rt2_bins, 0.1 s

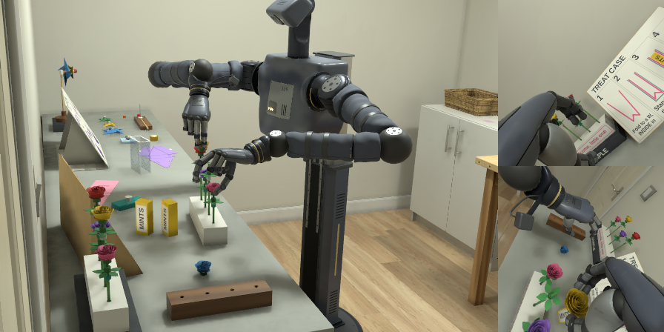R 460 65 276, 0 0 -100, 61 79 0, 37, tips 15 19 124, 24 71 125, 6 71 125, -10 40 63, -21 39 57. L 567 268 222, 64 5 -77, -75 28 -60, 50, tips 15 -15 124, 24 -79 126, 6 -79 125, -10 -40 66, -22 -39 59. Base. Camera 1362 1549 732, -56 -77 -29, -81 58 2

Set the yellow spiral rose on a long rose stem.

0 125 136 128 129 129 130 168 128 128 128 128 128 128 128 128 128 128 128 128 128 128 128 128 128 128 128 128 128 123 128 128 128 128 128 128 128 128 128 128 128 128 128 128 128 128 128 128
